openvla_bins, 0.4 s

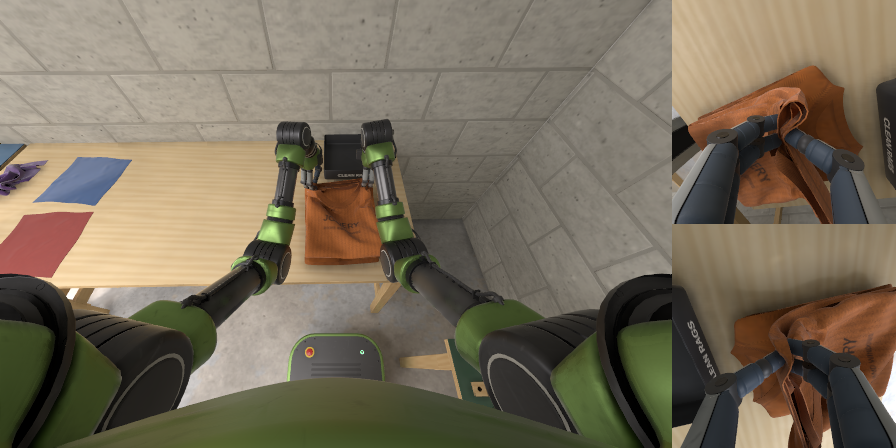R 113 -155 832, 0 64 77, -3 77 -64, 0, tips 0 -6 141, 12 9 145, -12 8 145. L -83 -146 823, 0 64 77, 44 -69 57, 0, tips 0 7 142, 12 -10 145, -12 -9 145. Base. Head 0 58. Camera 771, 0 -53 -85

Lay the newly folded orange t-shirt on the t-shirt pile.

127 130 150 108 130 127 0 128 128 128 128 128 128 128 128 128 127 129 151 108 129 127 0 128 128 128 128 128 128 128 128 128 128 128 128 128 128
